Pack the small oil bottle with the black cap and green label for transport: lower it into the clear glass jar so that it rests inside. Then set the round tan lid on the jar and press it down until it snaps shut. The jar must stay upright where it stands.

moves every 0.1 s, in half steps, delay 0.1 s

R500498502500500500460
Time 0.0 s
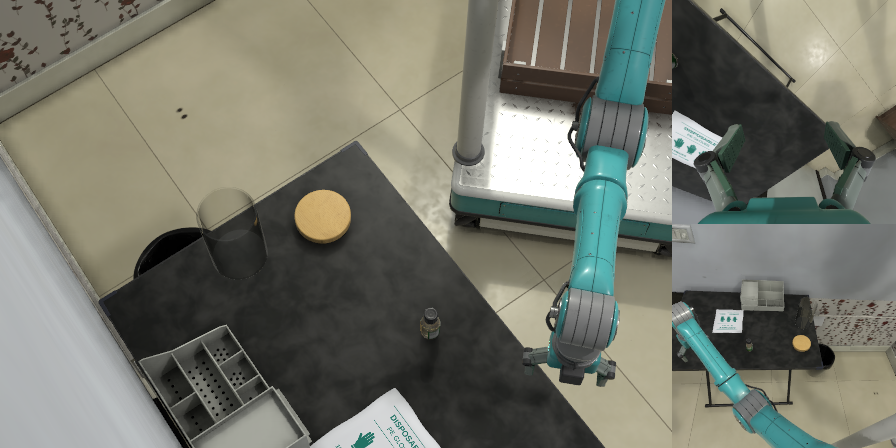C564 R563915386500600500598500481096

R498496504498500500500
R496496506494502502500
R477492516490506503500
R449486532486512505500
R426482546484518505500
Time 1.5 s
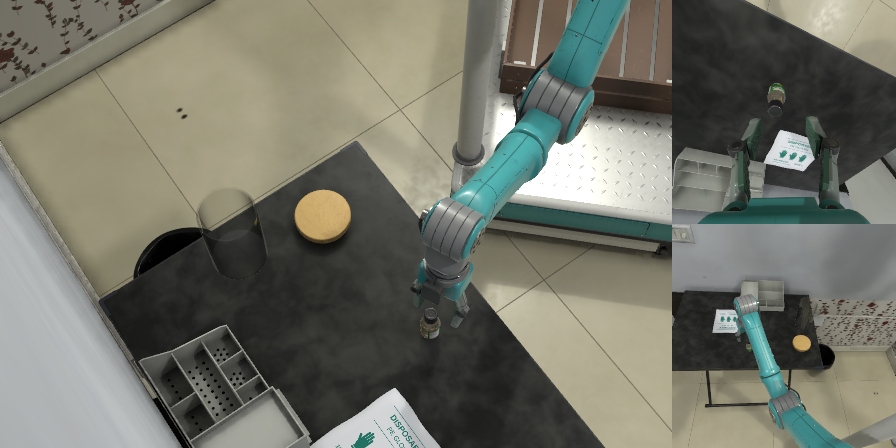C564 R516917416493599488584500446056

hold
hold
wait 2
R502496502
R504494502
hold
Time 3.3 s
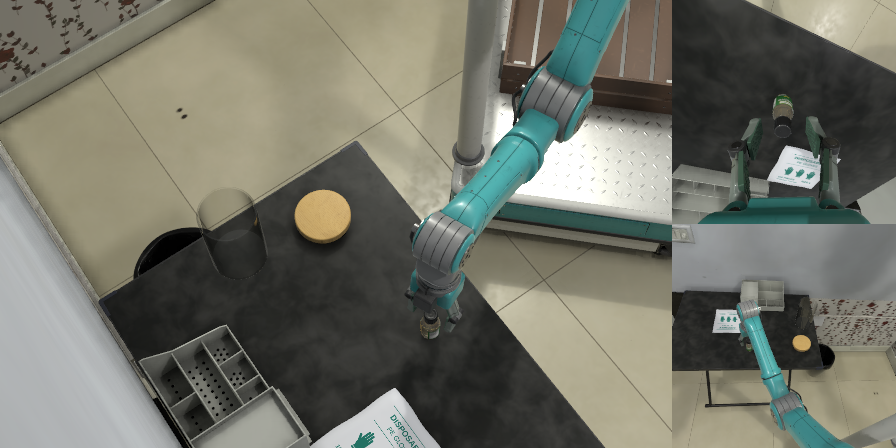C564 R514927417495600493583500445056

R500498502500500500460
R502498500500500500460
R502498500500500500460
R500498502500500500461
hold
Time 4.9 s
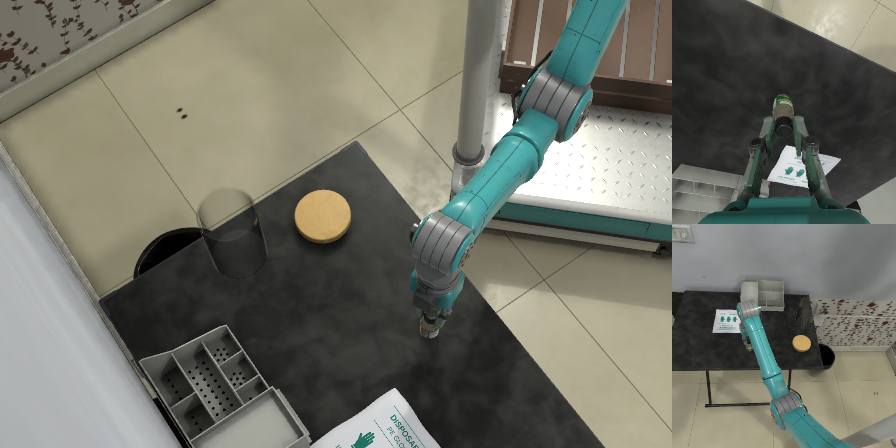C564 R514926417495600492583500445022

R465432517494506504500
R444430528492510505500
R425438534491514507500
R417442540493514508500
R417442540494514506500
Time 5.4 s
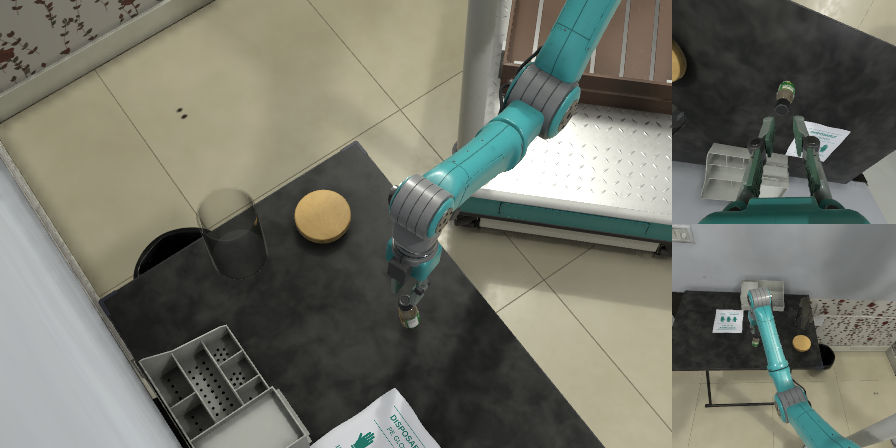C564 R502910422490599487579500439023

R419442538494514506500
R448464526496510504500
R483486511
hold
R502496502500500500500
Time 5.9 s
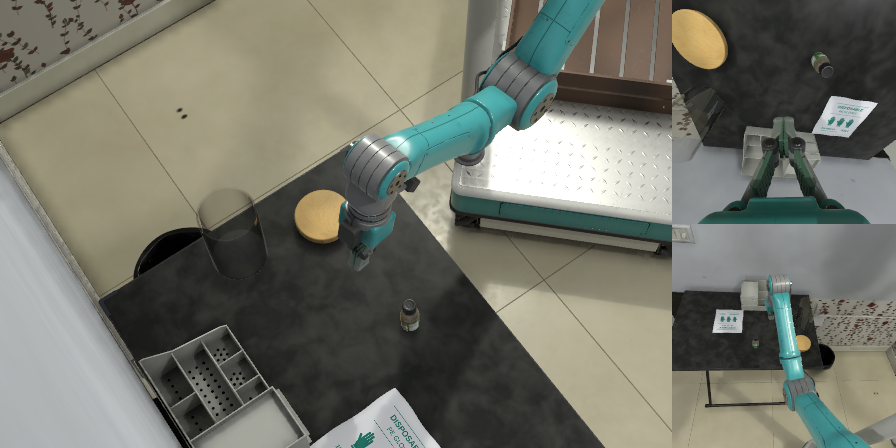C564 R486900430486598483573499431000

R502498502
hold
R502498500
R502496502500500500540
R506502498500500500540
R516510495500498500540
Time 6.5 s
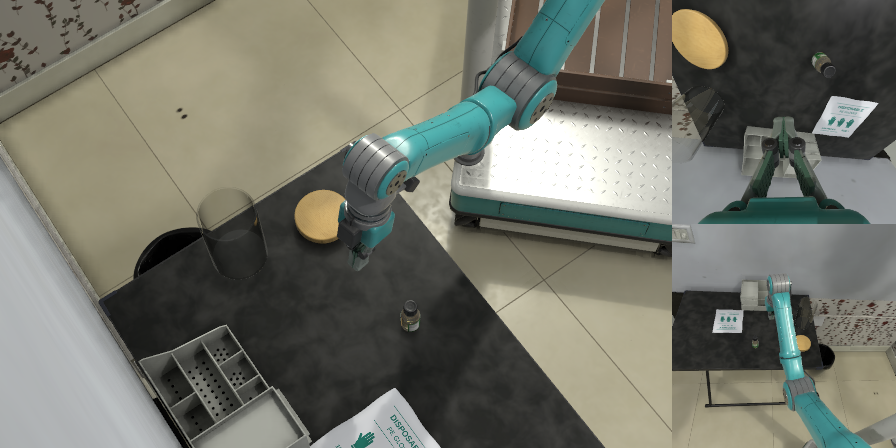C564 R485900430486598483573499431000

R535526487502494498540
R554544476506490494540
R567556469511488493533
R569556469511488493500
R558546476508490495500
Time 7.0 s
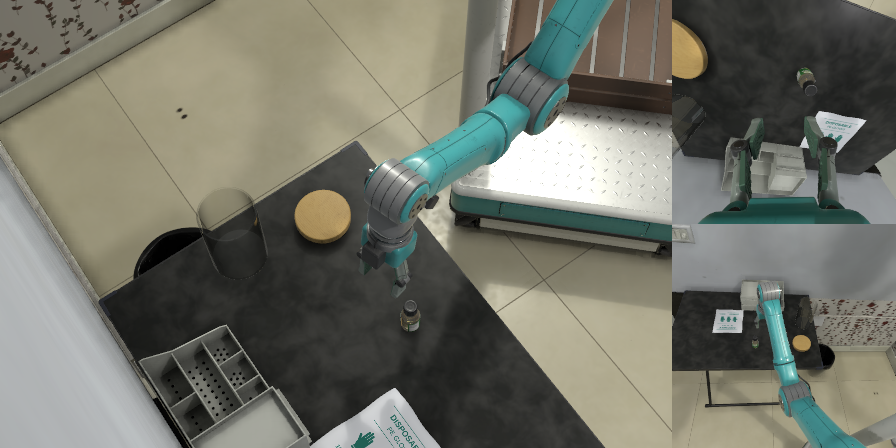C564 R496909425490599487577500436056

R539530485504494496500
R521514492
R508504497500498500500
hold
hold
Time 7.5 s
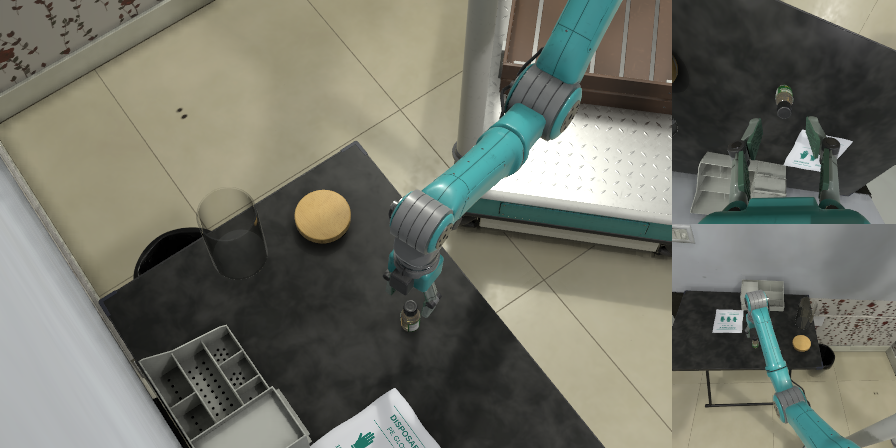C564 R506917420493599491580500441056

hold
R500506502
R500516502500500498500
R502530504
R502538502
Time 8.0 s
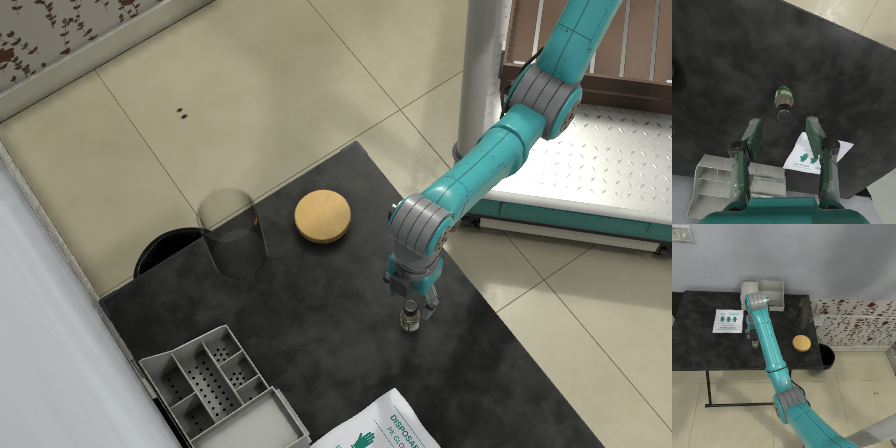C564 R505920420494599492581500441056

R502532502502500500500
R502518502
R502508502500500500500
hold
hold
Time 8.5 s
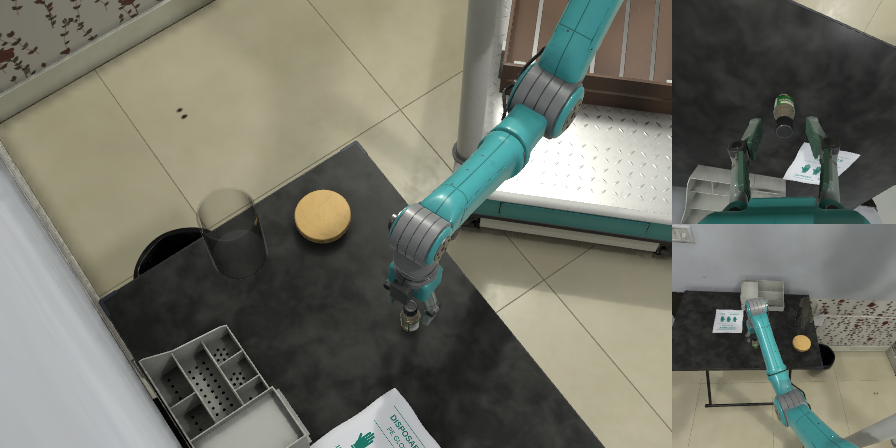C564 R506927421494600493581500441056

R500496500500500500460
R500498500500500500460
R500498502500500500460
R502498502
hold
R502496502500500500460
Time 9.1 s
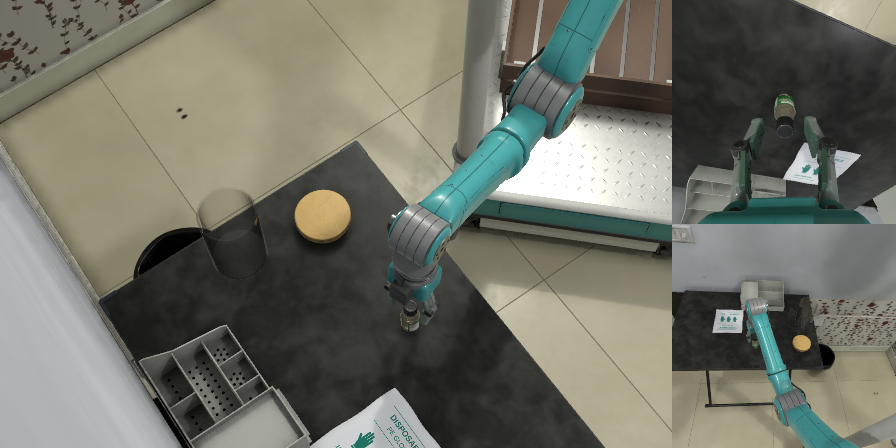C564 R506927421494600493581500441045

R500496502500500500473
hold
hold
hold
R502484500
R498468502498500502500
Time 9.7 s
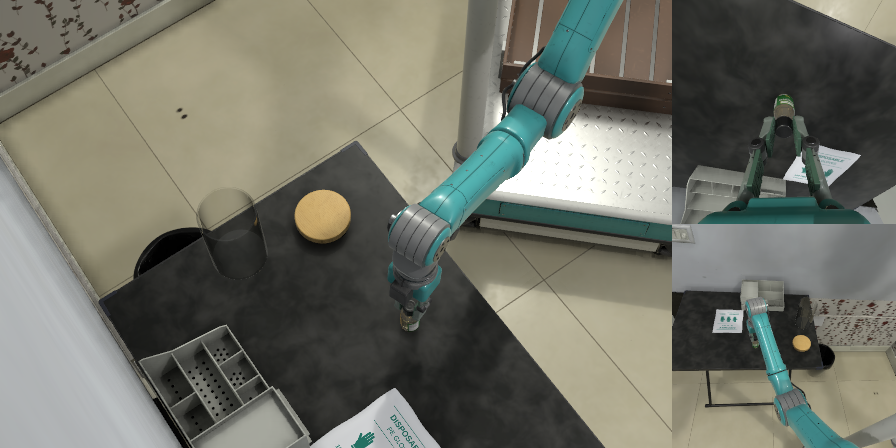C564 R506927421495600493581500441022

R483444509496504502500
R464428519496508504500
R442426528494510504500
R425432536494512506500
R419434540493514508500
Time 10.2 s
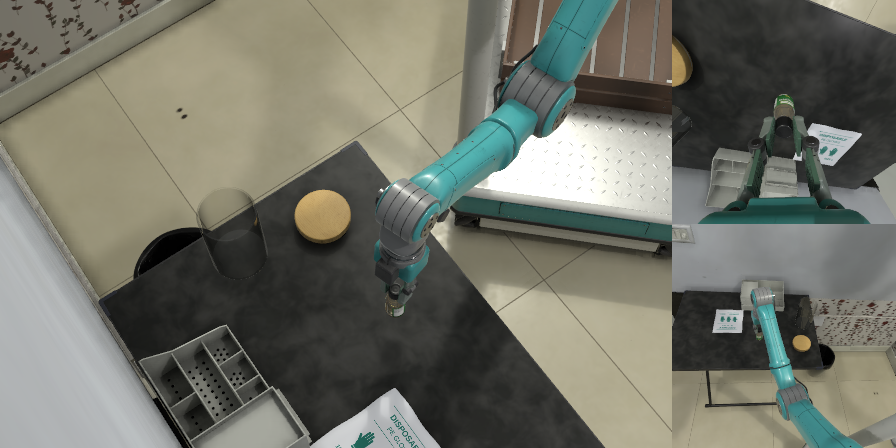C564 R498913424492599489578500437022

R419434540493514508500
R417434540494514506500
R417434540496514506500
R419436540496514506500
R419436540498512504500
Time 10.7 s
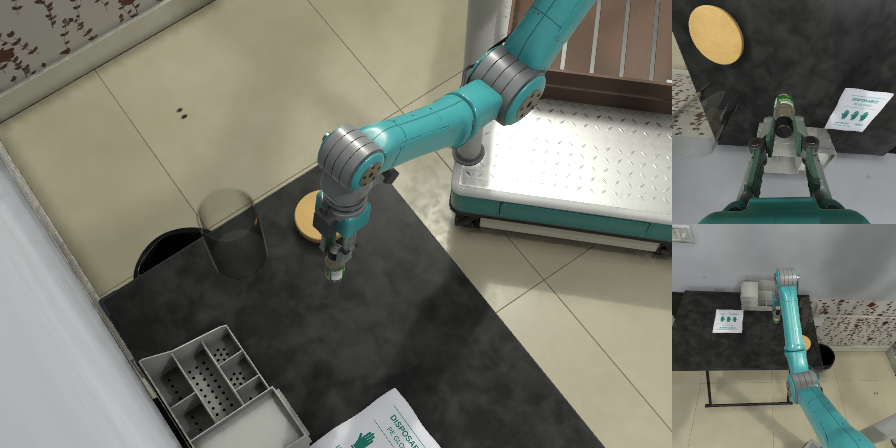C564 R474895434485598485569500427022

R419436542500512502500
R417440542500512500500
R412454543504514494500
R410470547509514489500
R412488545509512489500
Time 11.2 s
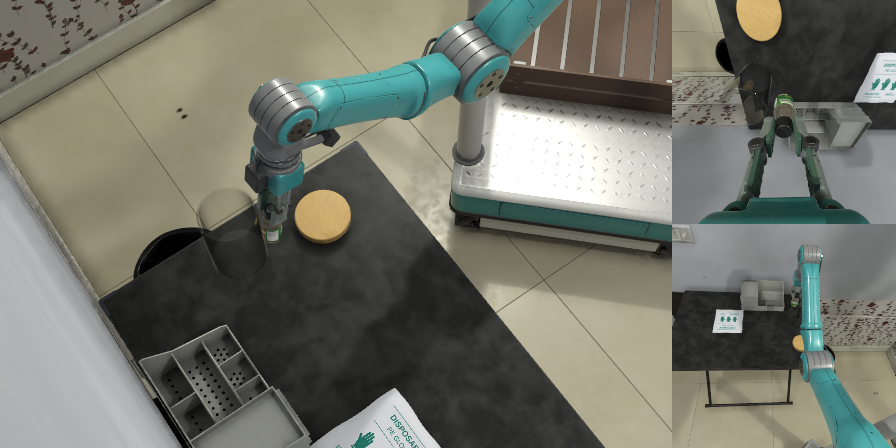C564 R451880445484598488559500419022

R423502540507510490500
R446508530504508494500
R469508518502506498500
R487504507
hold
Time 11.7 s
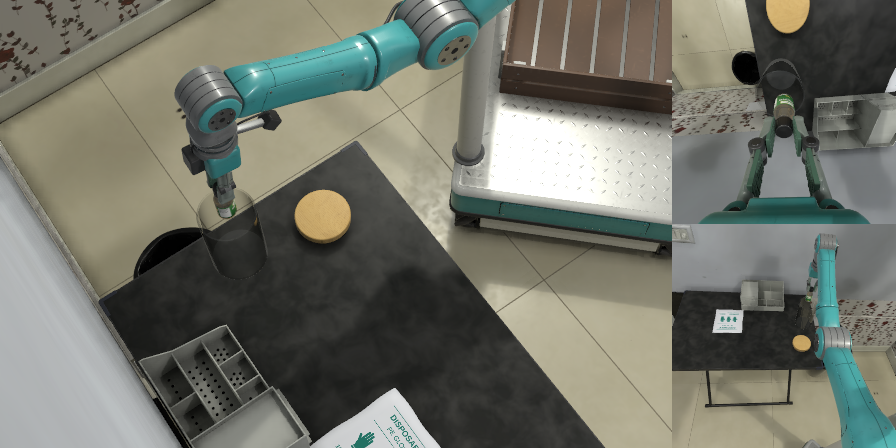C564 R432881454492600495552500414022

hold
hold
R502496500
R502498502
R502510502
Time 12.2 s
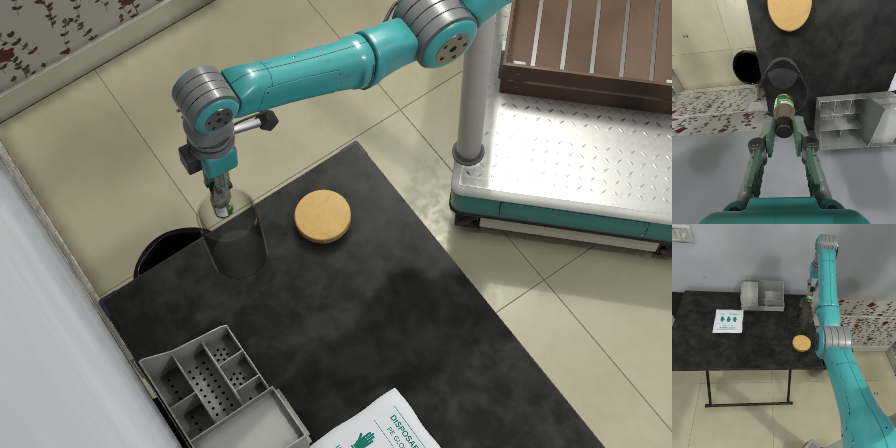C564 R431881454492600495551500414022

R502528504
R502554506
R502576506
R502592504
R502596502
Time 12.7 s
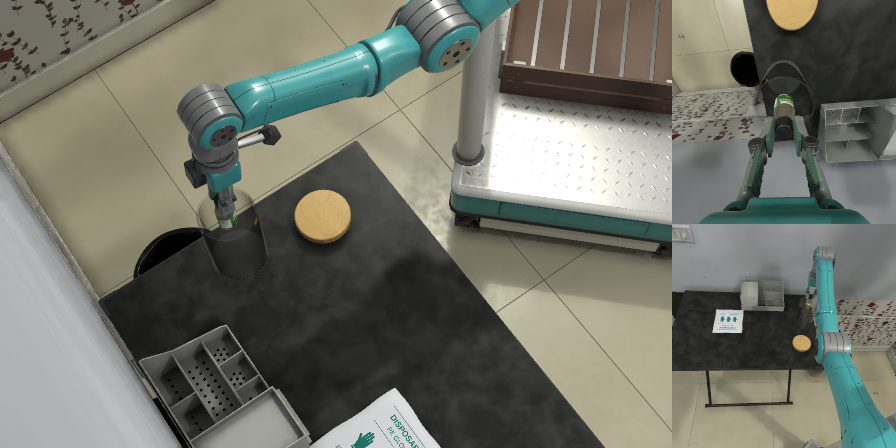C564 R431896455492600495552500414022

R502594500
R502590500
R502576502
R504558502
R502536500
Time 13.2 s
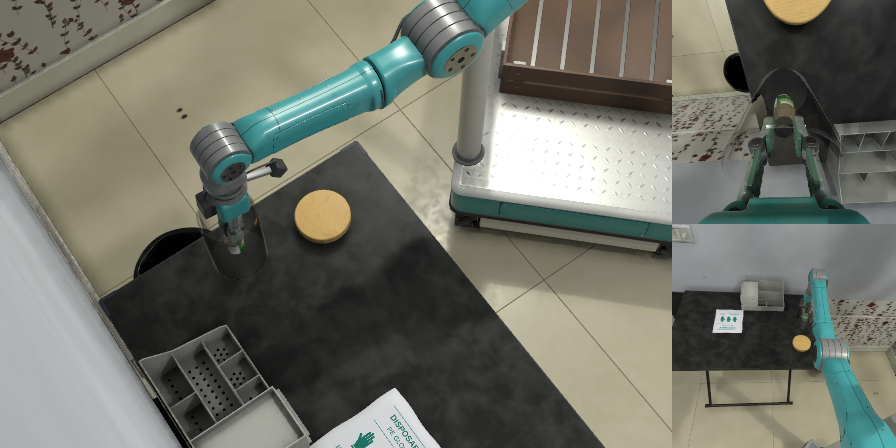C564 R431921455492600495551500414022

R502522500500500500513
R502508502
hold
hold
hold
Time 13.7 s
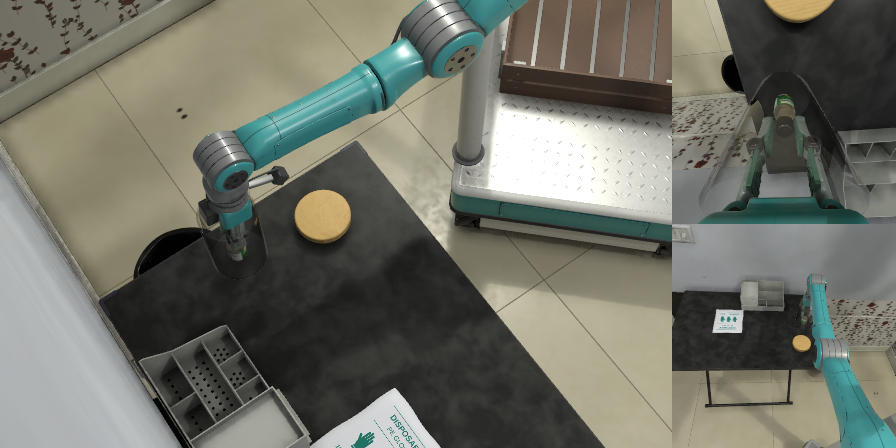C564 R431926455492600495551500414032

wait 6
R504496500
hold
hold
hold
R502482502
R502462502
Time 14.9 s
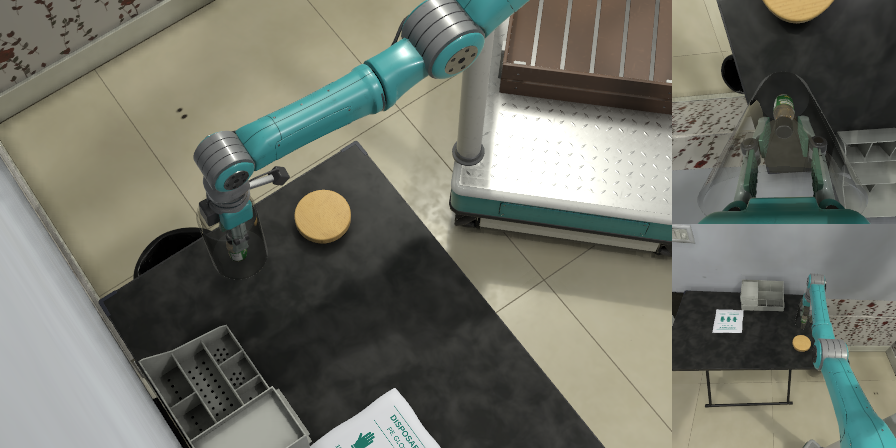C564 R431926455492600495551500414036

R502436502
R504412502
R508396505
R517400509500500500540
R548442522502500498540
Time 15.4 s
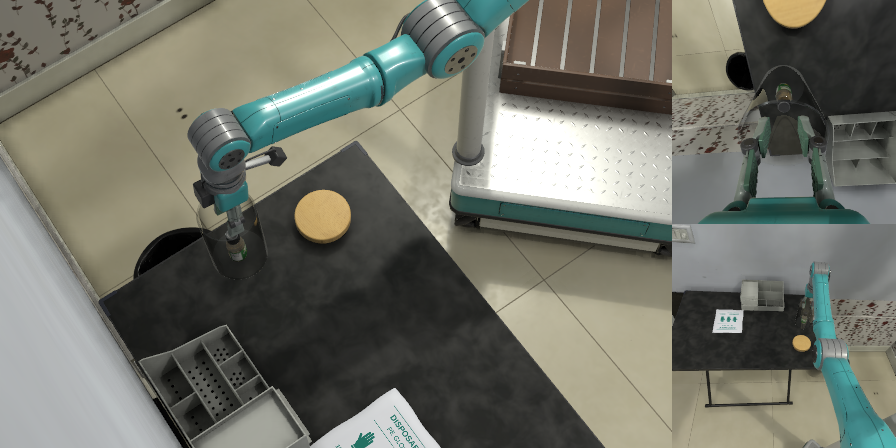C564 R432907455492600495551500414036

R581490536502500496540
R593530543500498498540
R589552541500498500540
R583570537500498500540
R578578534500498498540
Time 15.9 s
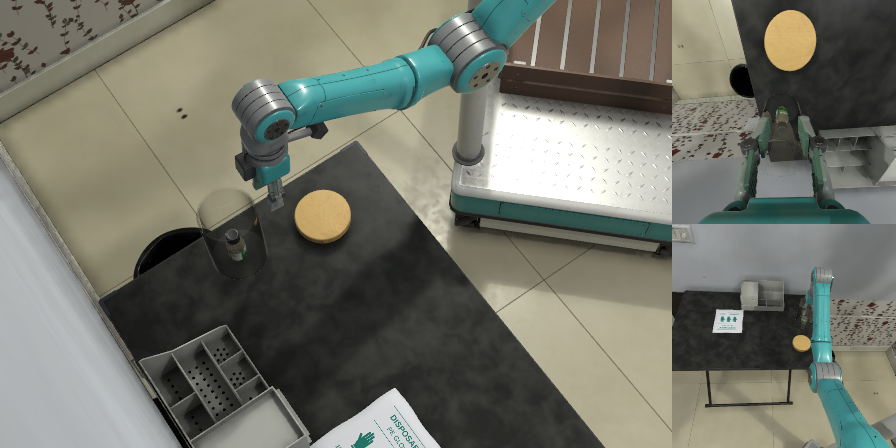C564 R451906464491599495552500415041

R574582534502498496539
R574582534502498496500
R570578531502498496500
R562568529502498494500
R546550522
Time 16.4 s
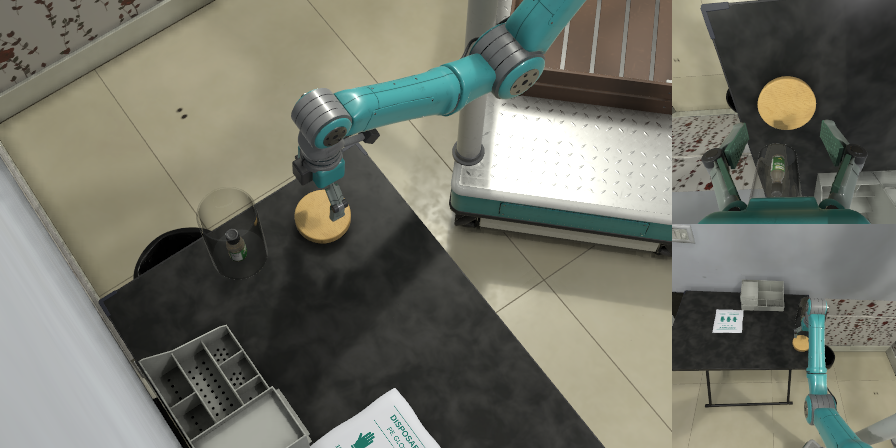C564 R471928473493600496554500416095

R529530514502500496500
R513512507
R506502504
hold
hold
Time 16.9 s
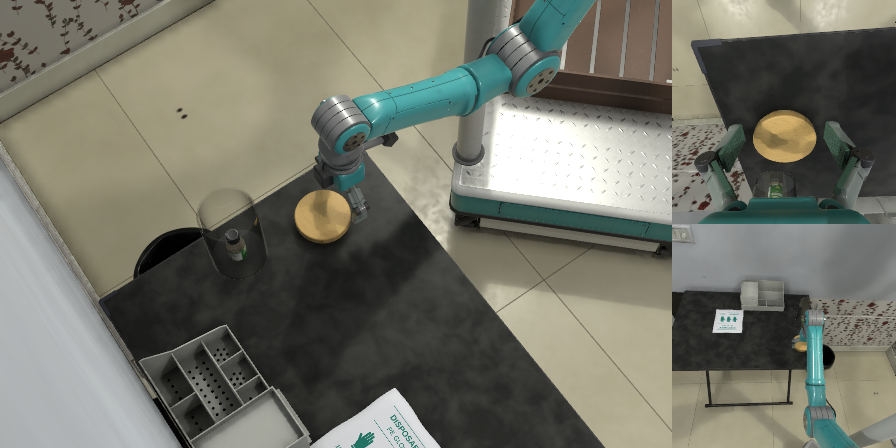C564 R478936476496600497554500416096

hold
hold
R500498500
hold
R500498502
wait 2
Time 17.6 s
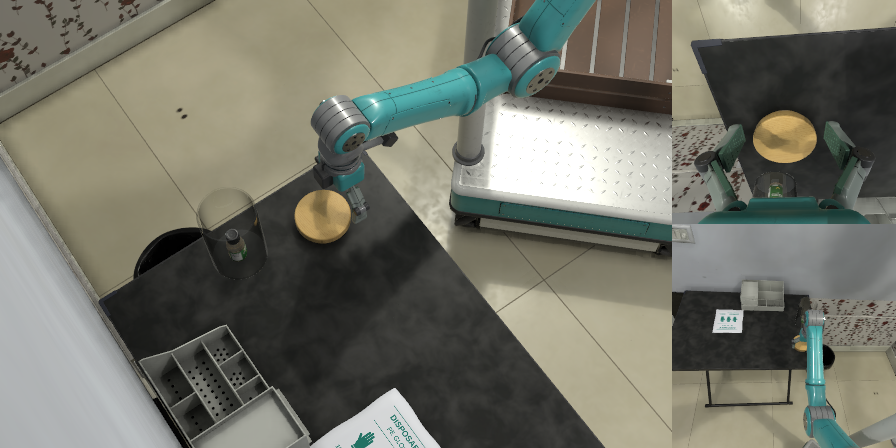C564 R477936476496600497554500416096

hold
R500506500
R500516500502500498500
R498528500502500496500
R496534498502500496500
R490528495502500496500
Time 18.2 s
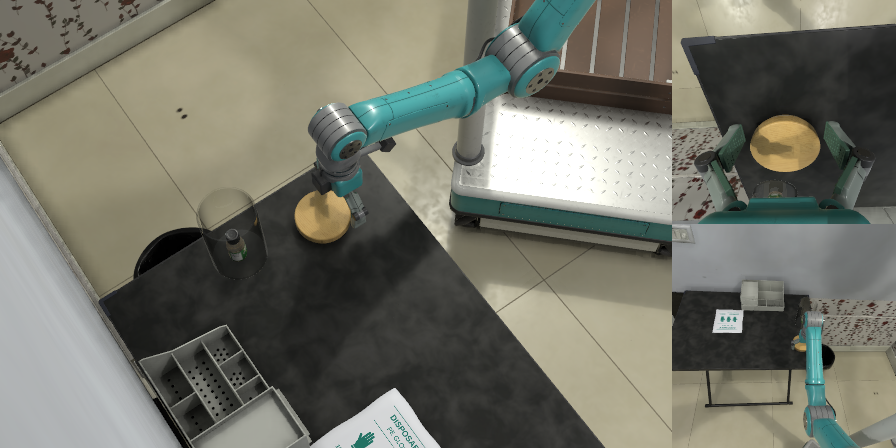C564 R477941476498600499554500416096

R487514493
R487504493
R488500493
hold
R498496500
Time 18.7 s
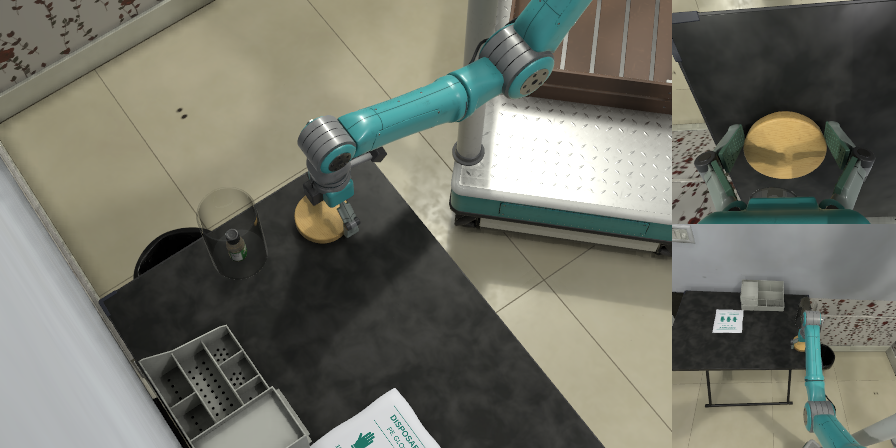C564 R473945474500600499554500416096

R500496500500500500460
R500496500500500500460
R502498502500500500460
R502498502
hold
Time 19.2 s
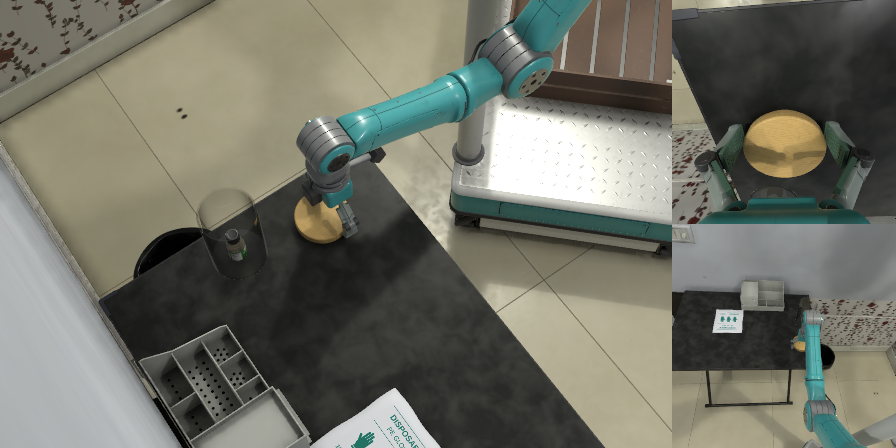C564 R473945474500600500554500416095

hold
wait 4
R502486502500500502500
R500470500
R496442498496500504500
R490418497493500508500
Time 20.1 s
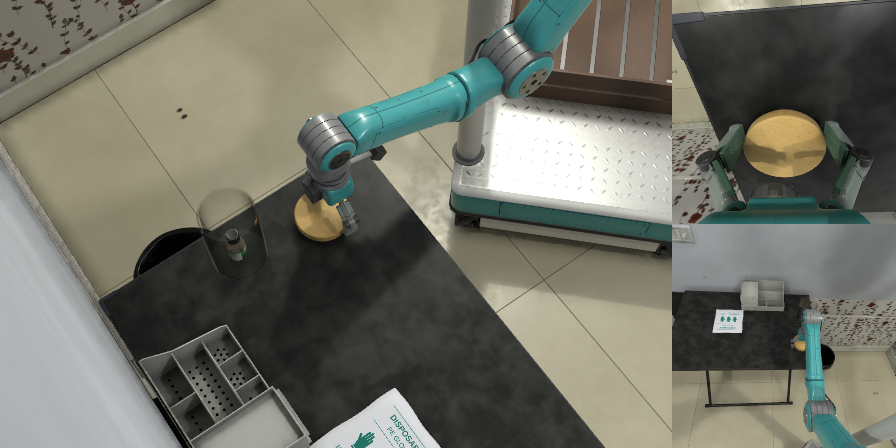C564 R473942474499600500554500416094

R482404495493500513500
R475398490491502517500
R469394486488502519500
R465396485489500517500
R453406482491500513500
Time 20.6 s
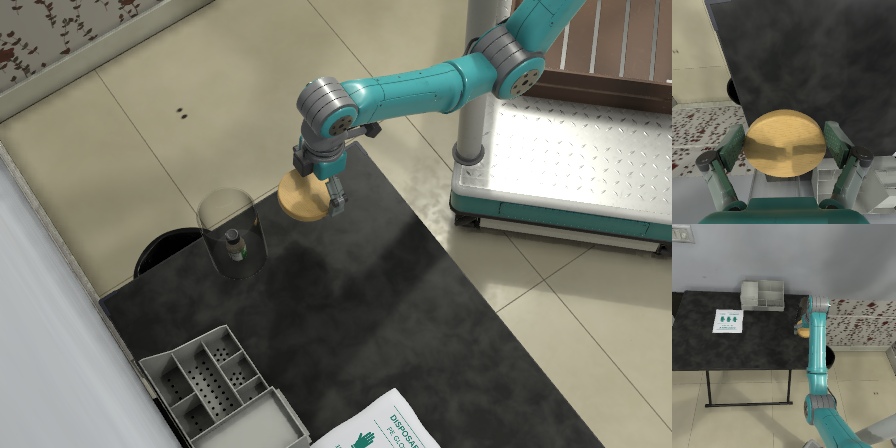C564 R467916471486599491553500415094

R440420475496502506500
R424444468505502492500
R418466466512502481500
R424488470512502479500
R434502475511502483500
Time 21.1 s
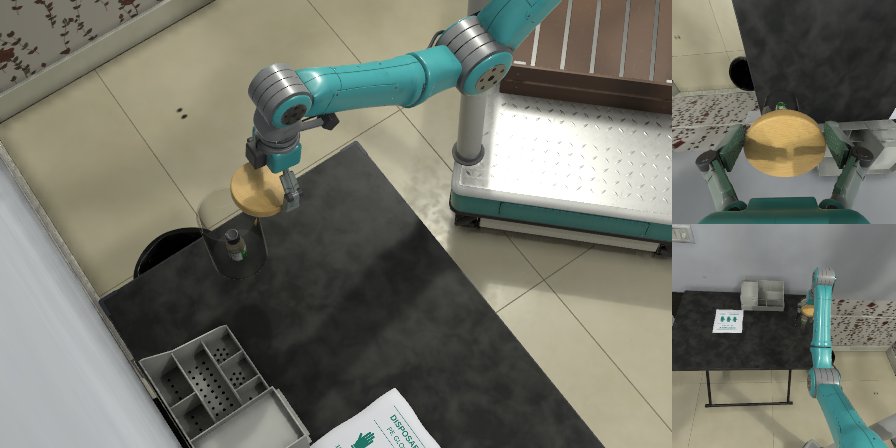C564 R449899463488599492552500415094

R449506480509502489500
R465504487505500492500
R481502492
R494500498500500500500
hold
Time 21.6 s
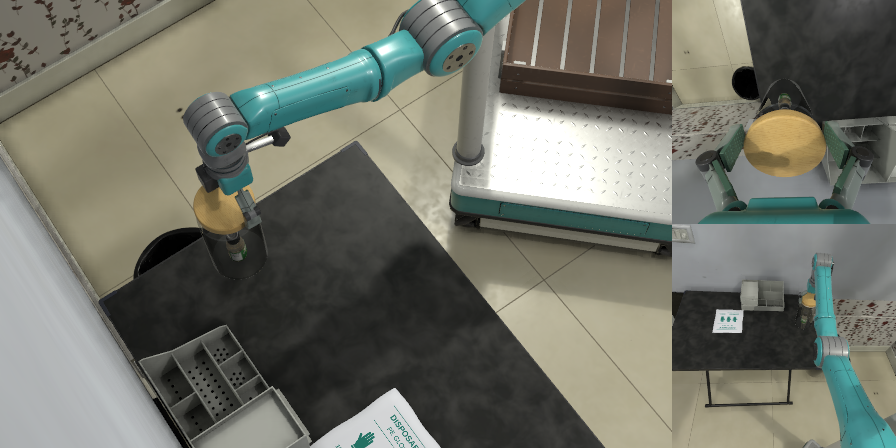C564 R436900458500600500552500414094

hold
R502496502
hold
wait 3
R504498502
R504502502
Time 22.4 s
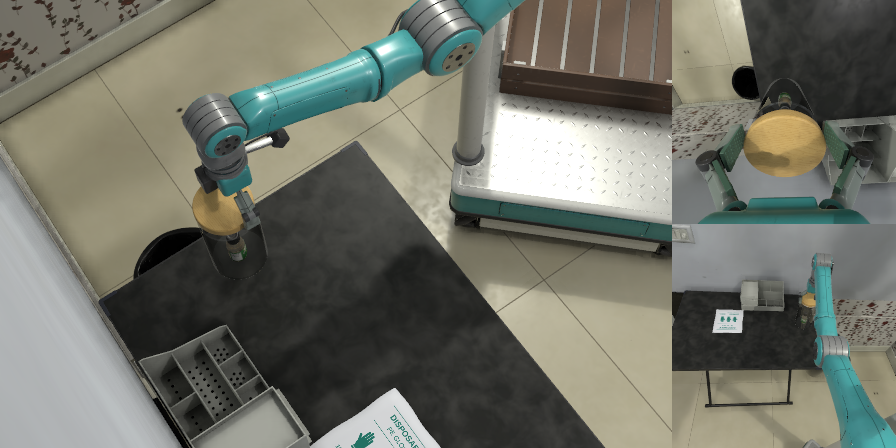C564 R436900458499600500551500414094

R504506502
R504508502
R502508502
R502508500
R502508500
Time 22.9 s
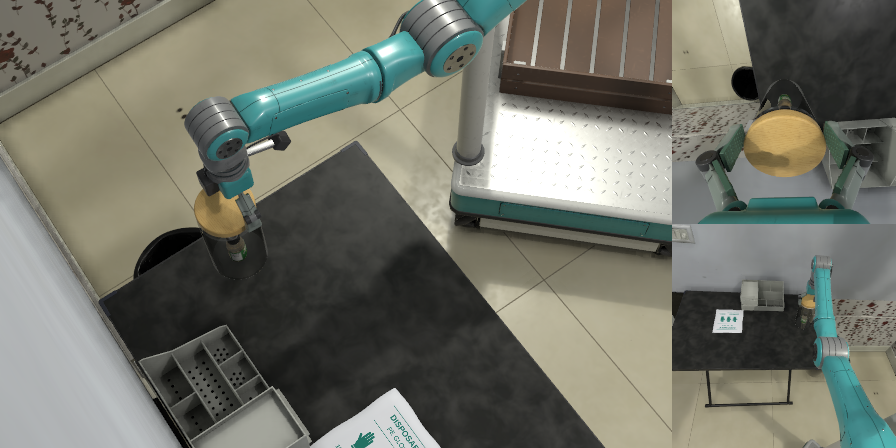C564 R436903458500600500551500414094

R502508502
R502508502
R502506502
R502506502
R504510502
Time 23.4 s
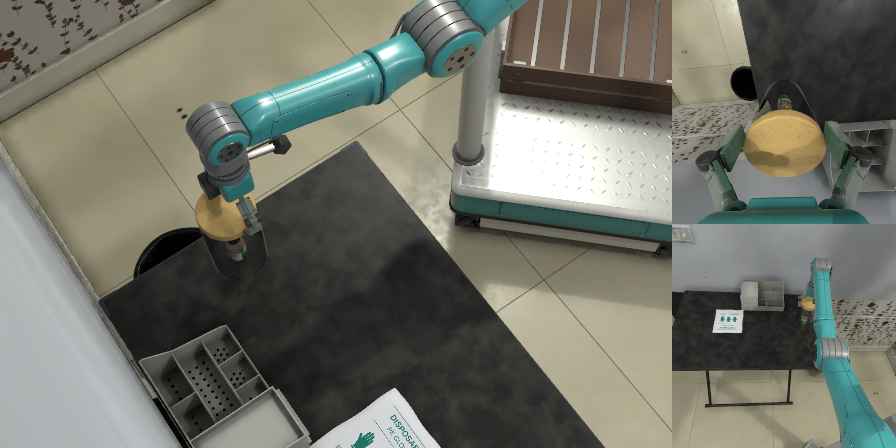C564 R436906458499600500551500414094

R504510502
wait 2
R504504502
R504500502500500498510
R504498502
hold
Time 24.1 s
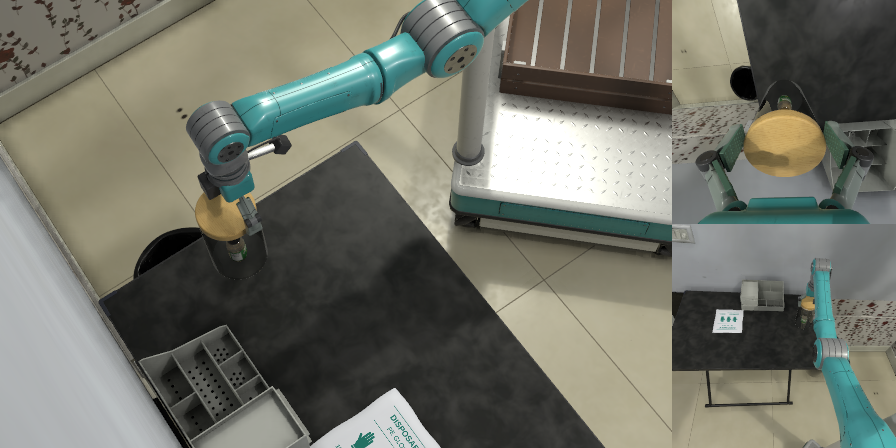C564 R436906458499600499551500414094

R512498507
R519494512
R529484516498500504500
R535470521495500510500
R533450521491500517500
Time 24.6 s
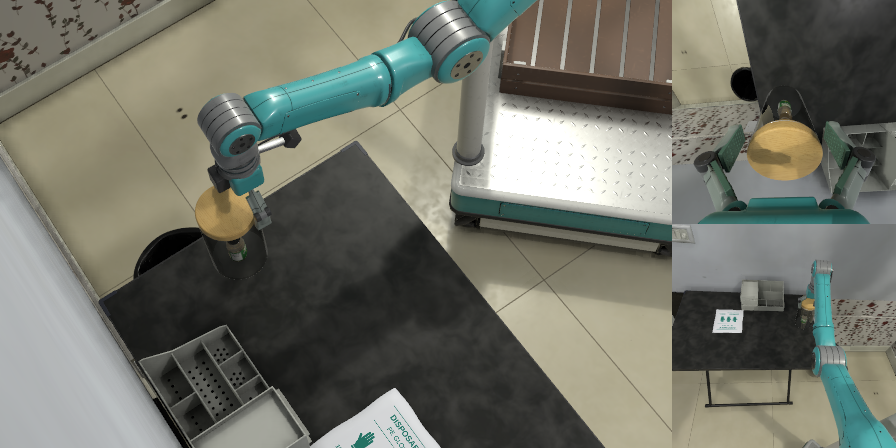C564 R441904461497600498551500414096

R527432516486500523500
R523430514486500523500
R519438512488500519500
R513456509493500513500
R508474505495500508500
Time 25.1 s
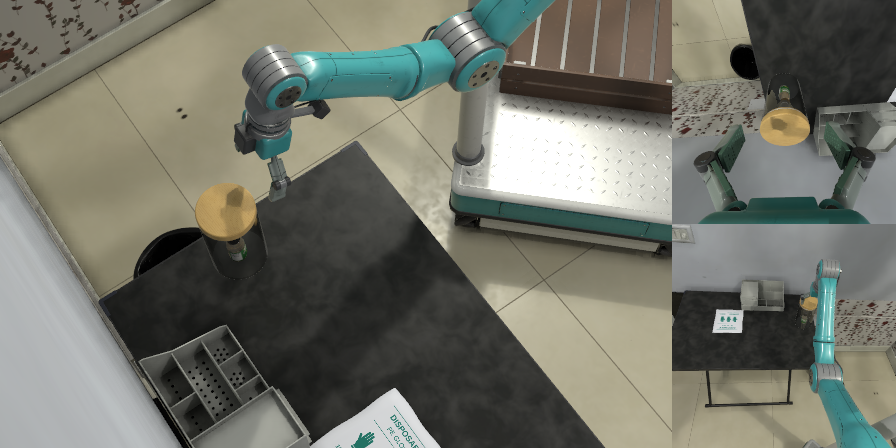C564 R447888464478597487551500414096

R504486502
hold
hold
hold
hold
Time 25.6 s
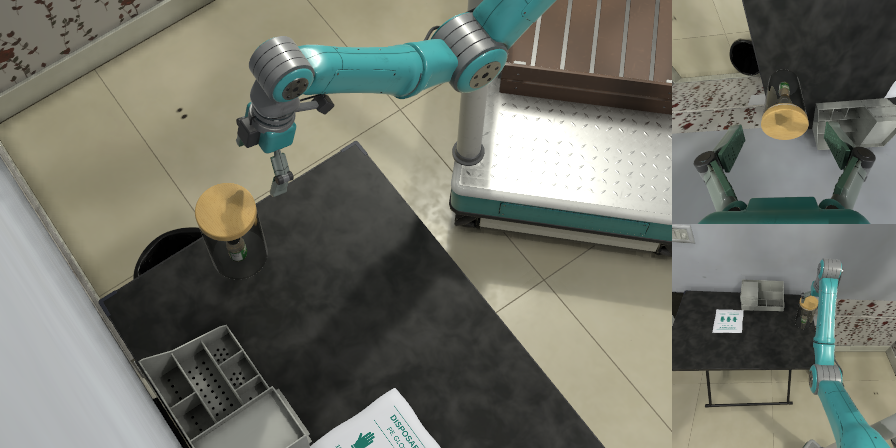C564 R448886465476596486552500414096

hold
hold
hold
hold
hold
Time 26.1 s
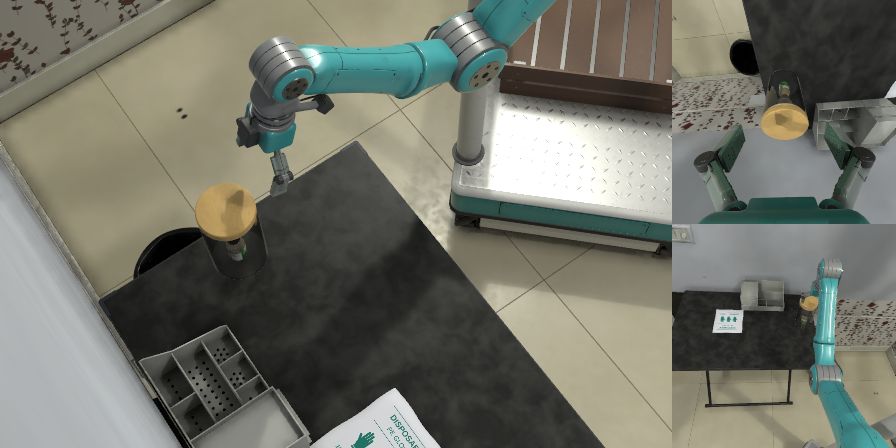C564 R448886465476596486551500414096

done
